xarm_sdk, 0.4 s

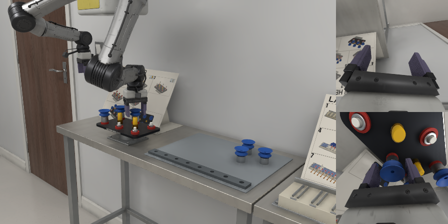R 109 28 105, 0 0 -100, -99 14 0, 61. L 25 474 231, 0 0 -100, 0 100 0, 94. Base. Camera -478 -1253 489, 49 83 -26, 86 -50 1
right.set_servo_cartesian([109.2, 27.8, 105.2, -179.9, -0.2, -97.8])
right.set_gripper_position(555)
left.set_servo_cartesian([24.7, 474.2, 231.2, -180.0, 0.0, -180.0])
left.set_gripper_position(850)
base.move(0.0, 0.0, 0.0)

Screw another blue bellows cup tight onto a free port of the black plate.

right.set_servo_cartesian([109.0, 27.7, 104.7, -179.9, 0.1, -41.7])
left.set_servo_cartesian([24.4, 474.6, 231.3, -180.0, 0.0, -180.0])
base.move(0.0, 0.1, 0.0)
